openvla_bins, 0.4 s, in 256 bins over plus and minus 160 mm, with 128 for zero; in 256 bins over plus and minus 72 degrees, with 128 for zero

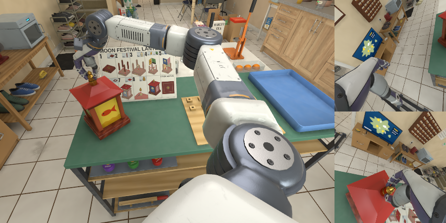R -308 -142 652, 1 72 70, -96 -19 21, 19, tips 14 30 124, 24 63 125, 6 64 125, -10 40 62, -21 39 56. L -472 116 380, 0 72 69, 81 40 -42, 96, tips 15 12 123, 21 -106 124, 4 -106 125, -13 -107 122, -28 -104 102. Base. Head -54 44. Camera 621, 0 -72 -69

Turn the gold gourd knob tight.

128 128 128 128 179 177 9 128 128 128 128 128 128 128 128 128 128 128 126 128 128 126 128 128 128 128 128 128 255 128 128 128 128 128 128 128 128 128 128 128 128 128 128 128 128 128 128 128 128
